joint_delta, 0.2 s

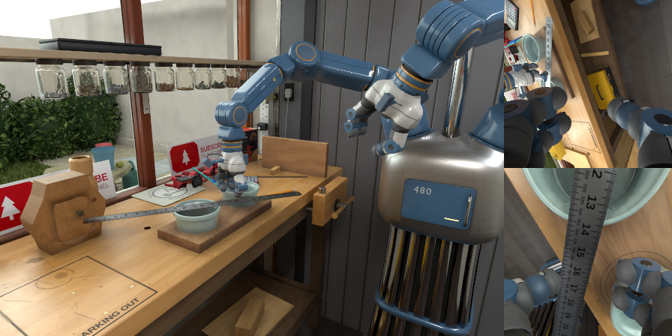R joints 49 55 26 67 136 -56 -74, 503 -503 114, 3 2 -100, -47 -88 -4, 46, tips 0 -35 108, 15 33 109, -15 34 109. L joints -18 62 4 50 11 74 -91, 566 -114 320, -18 -51 -84, 27 79 -54, 36, tips 0 30 116, 15 -29 117, -15 -28 117. Torso joints 358. Camera 1233 47 441, -80 -53 -28, -55 83 0

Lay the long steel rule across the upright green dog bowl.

R512433491583500545535499i500501500m500500500 L500498500503500498500501t500500500i500500500m500500500
